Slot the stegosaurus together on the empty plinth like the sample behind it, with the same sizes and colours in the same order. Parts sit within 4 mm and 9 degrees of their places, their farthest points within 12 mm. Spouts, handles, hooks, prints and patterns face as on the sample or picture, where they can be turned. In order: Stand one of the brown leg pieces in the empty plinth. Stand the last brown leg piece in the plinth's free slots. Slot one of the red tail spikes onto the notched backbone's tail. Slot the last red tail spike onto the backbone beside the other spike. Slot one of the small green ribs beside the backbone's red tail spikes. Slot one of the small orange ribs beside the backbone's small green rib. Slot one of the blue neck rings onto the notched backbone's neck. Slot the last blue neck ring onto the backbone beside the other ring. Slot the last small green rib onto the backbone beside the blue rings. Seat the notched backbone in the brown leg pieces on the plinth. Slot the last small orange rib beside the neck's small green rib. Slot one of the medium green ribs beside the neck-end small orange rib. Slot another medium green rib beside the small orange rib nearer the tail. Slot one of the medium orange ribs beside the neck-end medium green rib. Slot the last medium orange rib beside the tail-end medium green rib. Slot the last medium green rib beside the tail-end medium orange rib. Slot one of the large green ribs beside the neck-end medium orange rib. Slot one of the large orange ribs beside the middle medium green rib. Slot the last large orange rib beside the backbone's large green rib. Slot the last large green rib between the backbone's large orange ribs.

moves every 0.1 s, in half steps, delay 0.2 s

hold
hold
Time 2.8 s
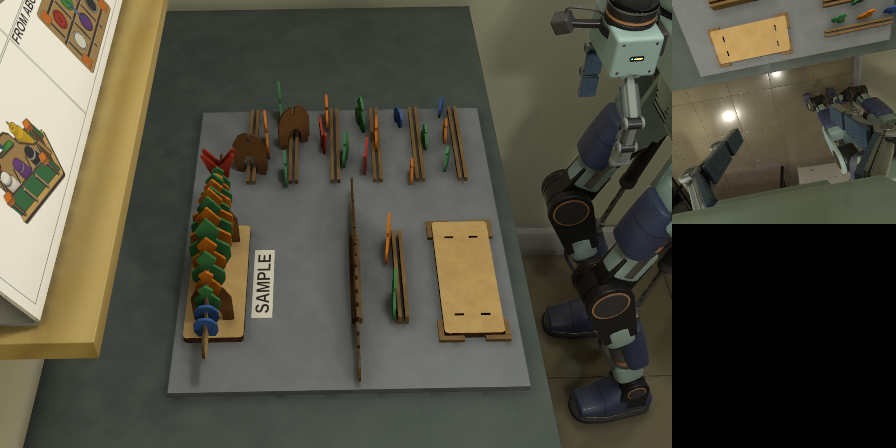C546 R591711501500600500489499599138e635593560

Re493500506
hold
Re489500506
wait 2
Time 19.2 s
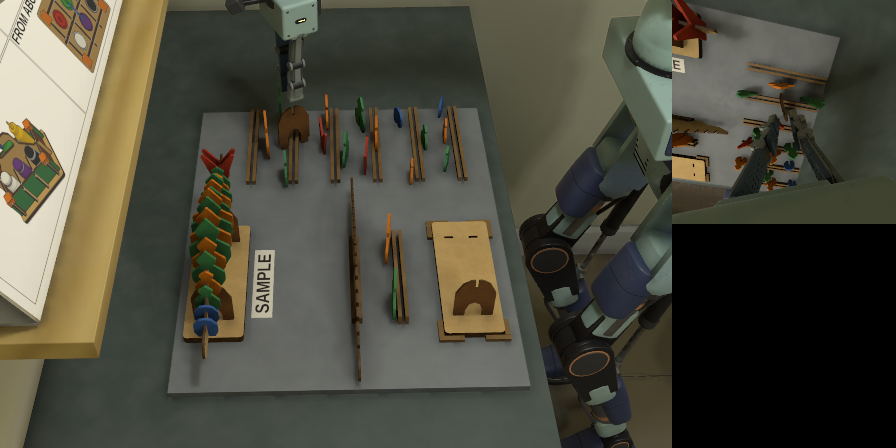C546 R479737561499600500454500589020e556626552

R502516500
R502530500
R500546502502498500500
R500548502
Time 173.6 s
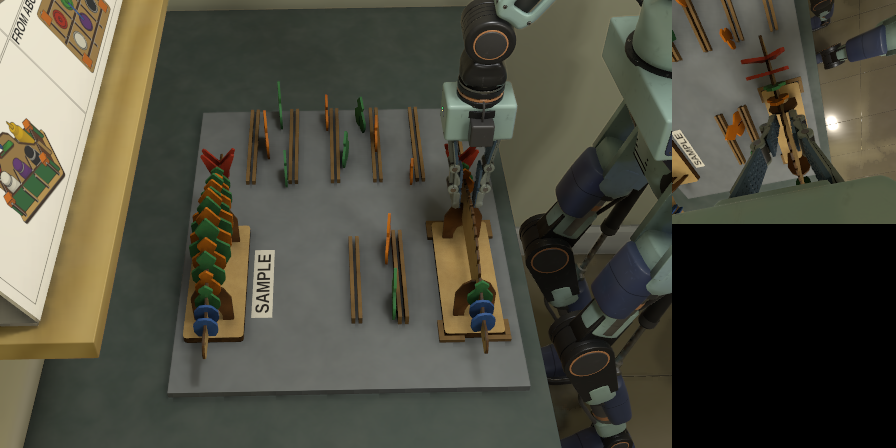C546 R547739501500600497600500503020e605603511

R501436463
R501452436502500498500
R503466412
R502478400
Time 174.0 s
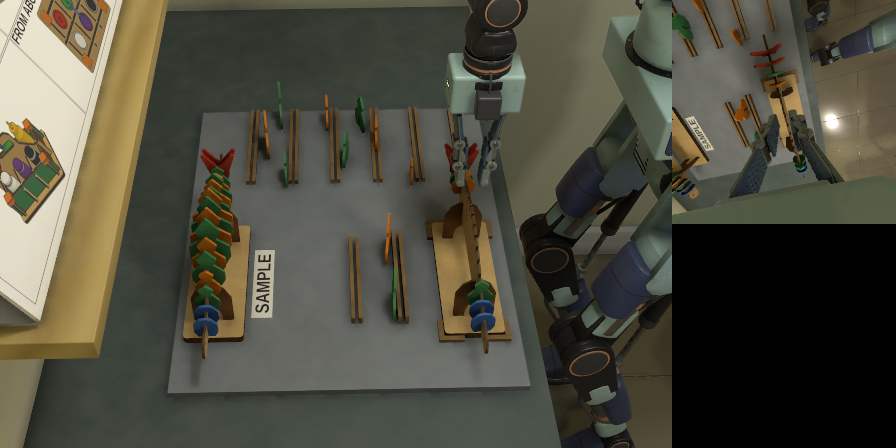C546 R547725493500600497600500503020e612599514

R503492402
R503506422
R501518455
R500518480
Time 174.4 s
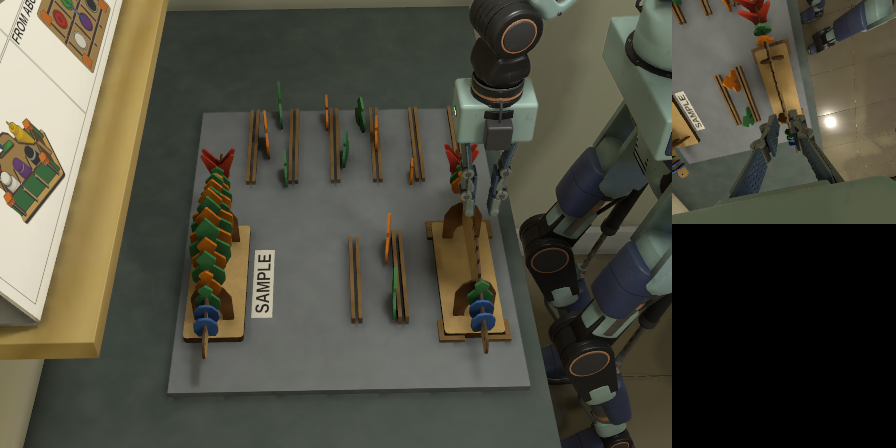C546 R548722473501600498600499503020e614604505

hold
R498502500
hold
hold
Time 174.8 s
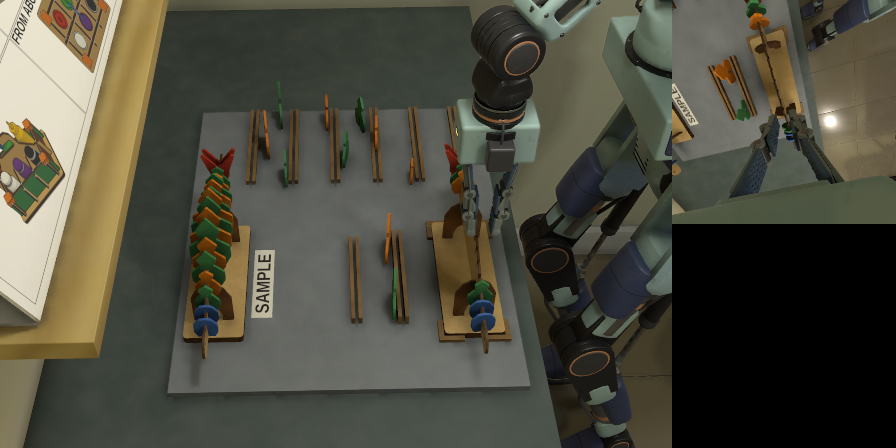C546 R547725471501600498600499503020e613606503

R500512500
R500524498502500500500
R500540498504500499500
R498550498
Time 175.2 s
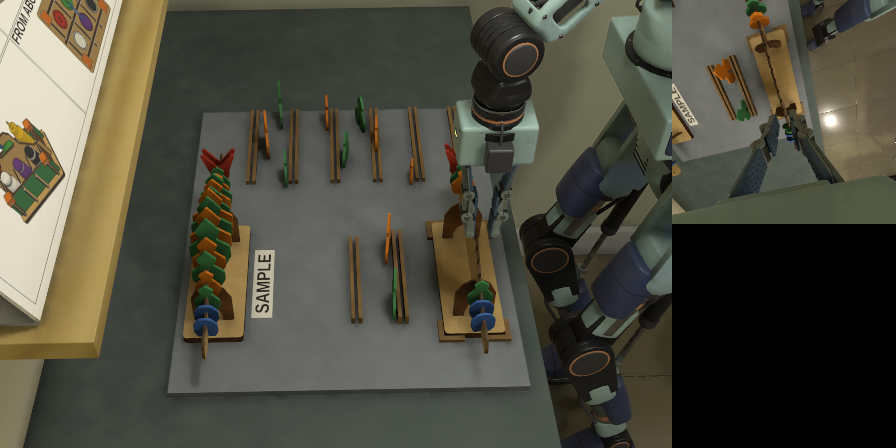C546 R547727471501600498600499502020e612607501

R498556500502500502500
R500556500
R500544498
R500530500
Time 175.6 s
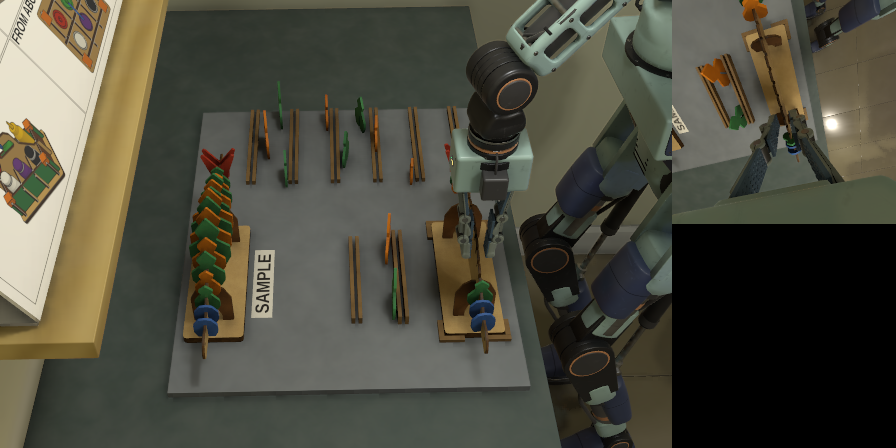C546 R547739470501600500600499503020e609612495

R500514502
R500504500
hold
hold
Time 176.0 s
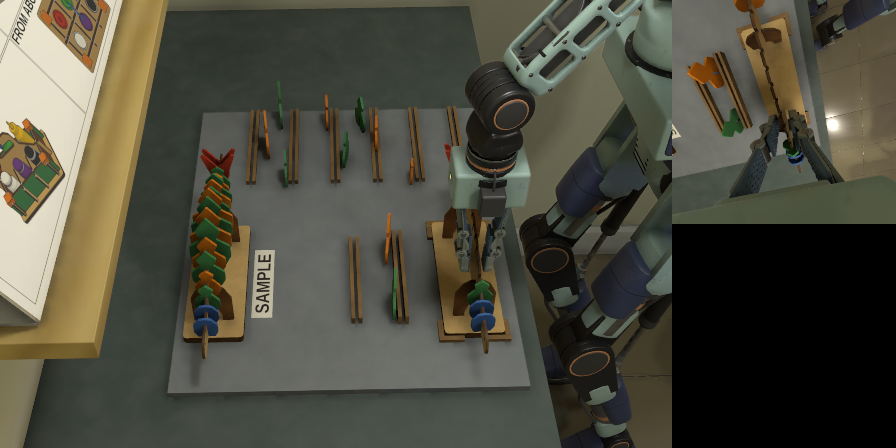C546 R547743470500600500600500503020e607614494

R500500500500500500480
hold
hold
hold
hold
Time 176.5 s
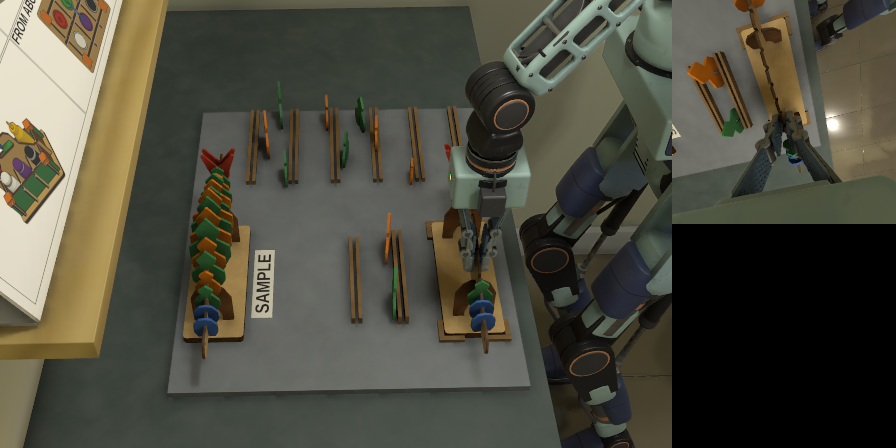C546 R547743470500600500600500503004e607614494

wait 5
R500500500500500500514
hold
hold
hold
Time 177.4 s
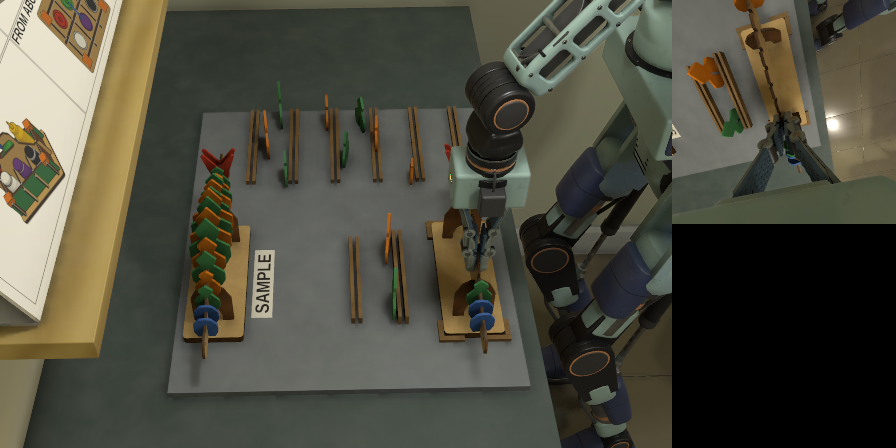C546 R547743470500600500600500502009e607614494

hold
hold
R500492500
R500478500
R500458500
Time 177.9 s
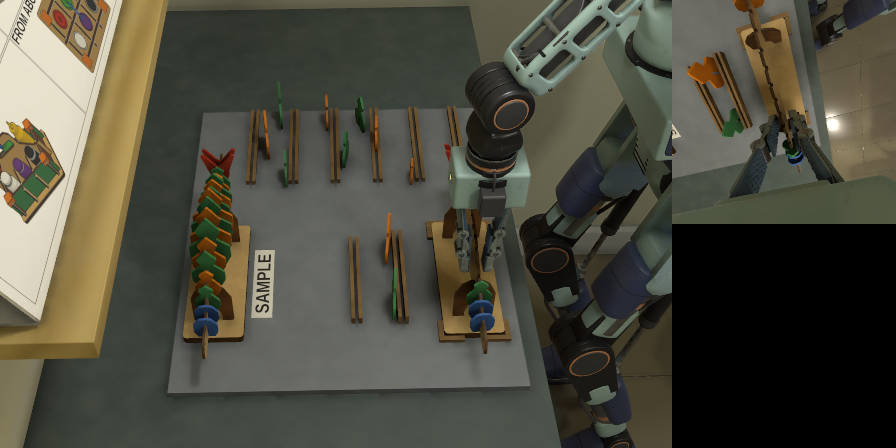C546 R547743471500600500600499502020e607614494

R500442500e522478518
R496442513e519476523
R491458535e508476529
R482474565500502500500e495476534
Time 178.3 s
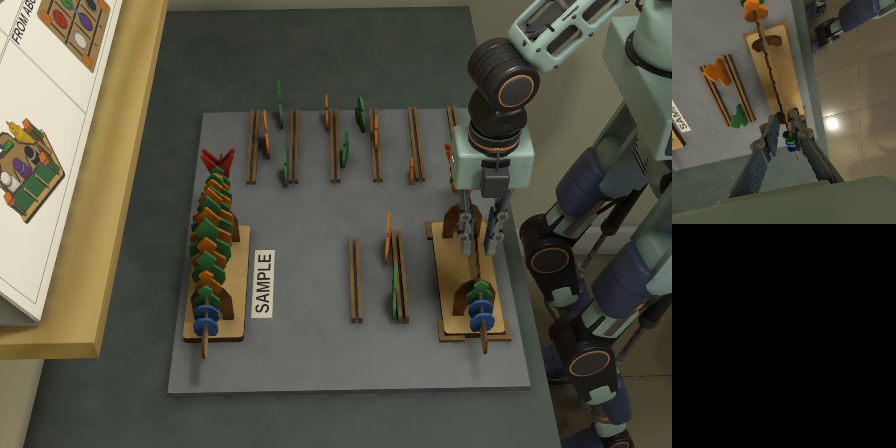C546 R547732471500600500600500502020e611609498

R475484589e486476540
R472492602500502498500e480480541
R470498606
R470500606502502500500
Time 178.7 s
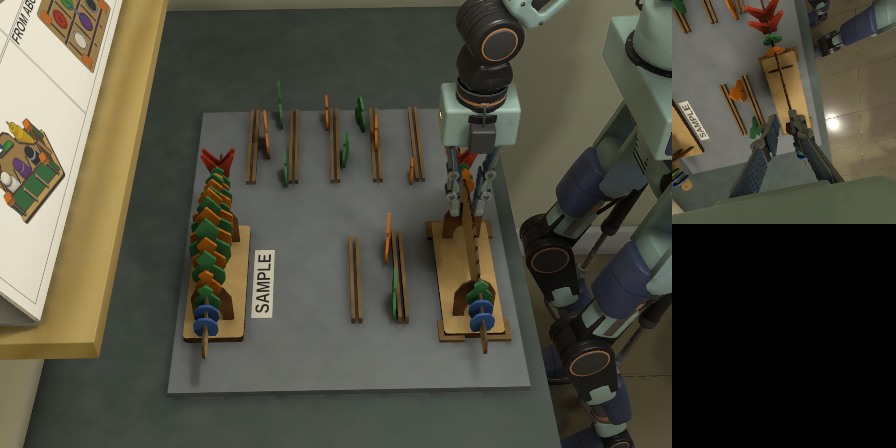C546 R542728489501600499600499501020e609604507

R471502608
R472506606502502502500
R472512606500504500500
R472520602
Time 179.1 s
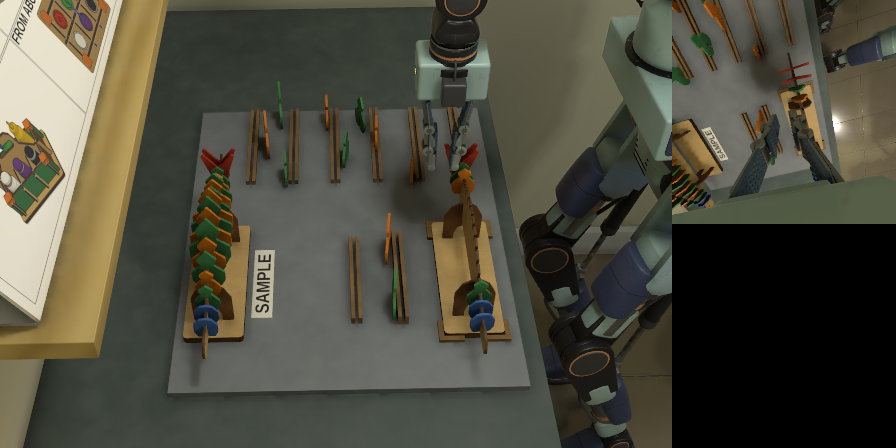C546 R536728512501600500600499500020e602602515

R474532601502502500500
R477548586502502502500
R481564567
R487566546
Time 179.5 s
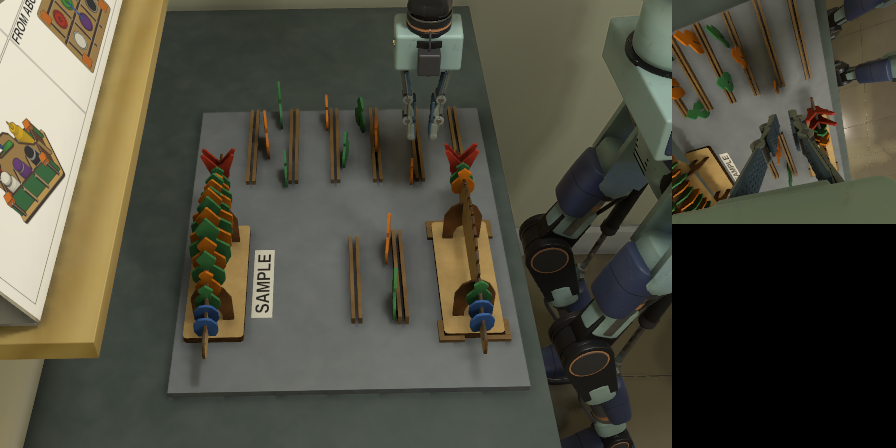C546 R530735533501600499600499498020e591604520

R495552524
R499528506
R500510500
hold
